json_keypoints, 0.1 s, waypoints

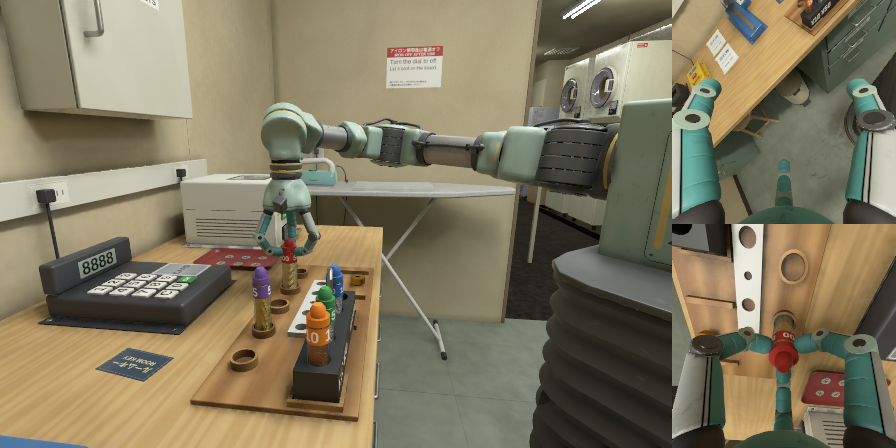R 422 -516 86, 0 0 -100, 55 -84 0, 25, tips 0 -22 132, 18 10 132, -17 9 132. L 379 178 265, 48 -55 -68, -78 -62 -4, 142, tips 0 82 147, 71 -41 147, -71 -41 147. Base. Camera 646 121 308, -44 -86 -23, -89 46 0
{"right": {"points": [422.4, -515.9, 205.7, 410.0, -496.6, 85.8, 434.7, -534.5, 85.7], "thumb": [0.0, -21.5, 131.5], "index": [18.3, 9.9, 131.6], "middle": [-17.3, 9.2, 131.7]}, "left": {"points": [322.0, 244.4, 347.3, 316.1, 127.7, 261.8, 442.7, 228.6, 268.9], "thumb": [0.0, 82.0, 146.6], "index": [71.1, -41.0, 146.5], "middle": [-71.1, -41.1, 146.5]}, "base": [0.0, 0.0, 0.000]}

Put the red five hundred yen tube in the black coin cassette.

{"right": {"points": [422.9, -506.7, 251.4, 414.6, -493.9, 131.4, 431.0, -519.4, 131.4], "thumb": [0.0, -15.6, 128.6], "index": [8.4, 4.8, 125.8], "middle": [-8.3, 5.2, 125.7]}, "left": {"points": [321.6, 244.6, 347.4, 315.7, 127.8, 262.0, 442.4, 228.8, 269.0]}, "base": [0.7, 0.3, 0.001]}
